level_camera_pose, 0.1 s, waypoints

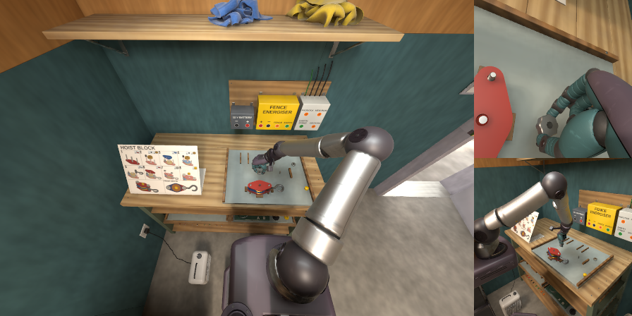R 130 768 519, 14 99 -5, -90 15 40, 11, tips 16 28 124, 15 63 126, 7 44 64, -10 41 57, -21 40 52. Base. Camera 864, 0 78 63, 100 0 0
R532692380514599495410515540011t500500500i500500500m500500500r500500500l500500500 B500500500

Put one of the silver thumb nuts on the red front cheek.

R527688372517598511418521446000t501518495i503482494m500501498r499503499
